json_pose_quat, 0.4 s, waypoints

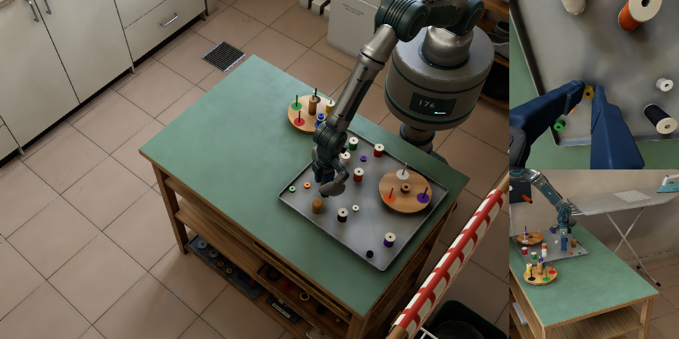R 572 -304 849, 0 1 -100, 74 67 0, 17. Base. Camera 1568 -210 2331, -55 -18 -81, -26 96 -4
{"arm": {"position": [0.572, -0.304, 0.849], "rotation": [0.003, -0.408, -0.913, -0.002], "gripper": 0.017}, "base": [0.000, 0.000, 0.000]}

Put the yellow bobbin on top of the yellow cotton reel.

{"arm": {"position": [0.493, -0.313, 0.886], "rotation": [0.003, -0.402, -0.916, -0.002], "gripper": 0.013}, "base": [0.000, 0.000, -0.001]}
